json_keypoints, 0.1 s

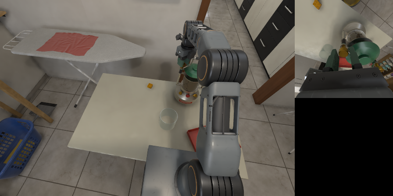R 629 67 294, -1 0 -100, 62 -78 -1, 32. Base. Camera 11 177 812, 56 8 -83, 15 -99 0
{"arm": {"points": [630.0, 67.4, 413.9, 612.6, 87.6, 294.1, 644.6, 47.3, 293.7]}, "base": [0.0, 0.0, 0.000]}

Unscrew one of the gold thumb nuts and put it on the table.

{"arm": {"points": [629.8, 67.9, 413.9, 624.3, 93.0, 293.8, 632.8, 42.2, 293.9]}, "base": [0.1, 0.0, -0.001]}
